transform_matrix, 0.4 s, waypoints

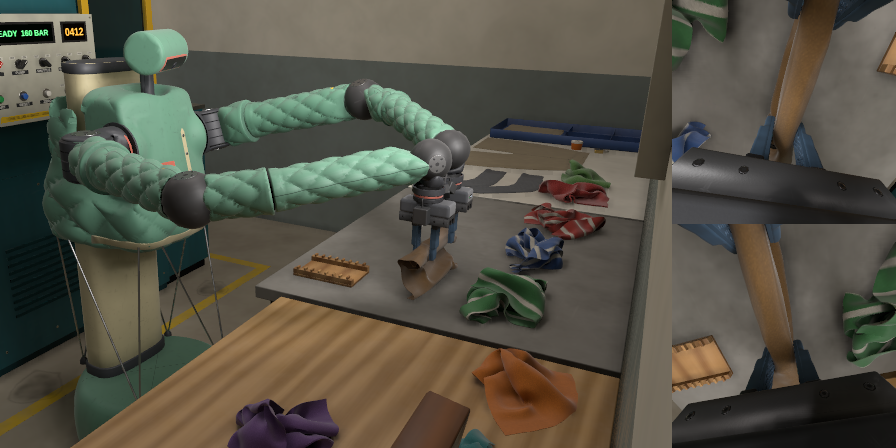R 993 -114 887, 0 0 -100, 100 3 0, 27. L 988 10 887, 0 1 -100, -100 -4 0, 26. Base. Camera 1478 -1346 1393, -47 82 -32, 86 51 2
right matrix: -0.034 0.999 0.000 0.993 0.999 0.034 0.000 -0.114 0.000 0.000 -1.000 0.887; gripper: 0.027
left matrix: 0.043 -0.999 -0.004 0.988 -0.999 -0.043 0.007 0.010 -0.007 0.004 -1.000 0.887; gripper: 0.026
base: 0.000 0.000 0.000

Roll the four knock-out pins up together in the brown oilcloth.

right matrix: -0.036 0.999 -0.002 0.971 0.999 0.036 0.000 -0.115 0.000 -0.002 -1.000 0.869; gripper: 0.017
left matrix: 0.043 -0.999 -0.008 0.967 -0.999 -0.043 0.006 0.010 -0.006 0.007 -1.000 0.869; gripper: 0.017
